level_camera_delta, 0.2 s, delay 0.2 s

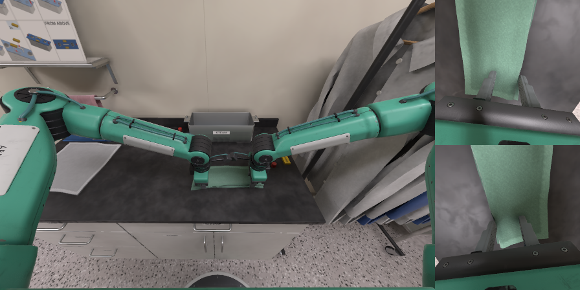R 143 512 361, -1 99 15, 0 -15 99, 41. L -56 511 353, 0 99 14, -1 14 -99, 41. Base. Head 0 41. Camera 538, 0 66 75, 100 0 0

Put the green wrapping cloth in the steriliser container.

R501502500499500500496 L499502500500500499496 B500500500
